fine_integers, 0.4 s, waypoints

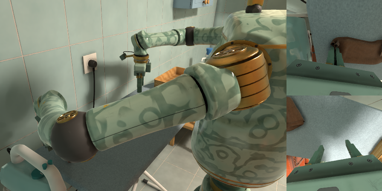R 450 -167 1010, 0 -1 -100, 35 -94 1, 70. L 524 246 894, -1 -13 -99, -32 -94 13, 4. Base. Camera 41 662 1416, 38 -81 -44, -90 -44 3
44952,-16664,100956,30808,5626,21,7011,52427,24585,89418,29714,-4876,134,376,0,0,0

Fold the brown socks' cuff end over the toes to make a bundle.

45007,-16655,100917,30814,5623,9,7011,52013,23473,90713,29856,-4085,-29,43,-2,69,3
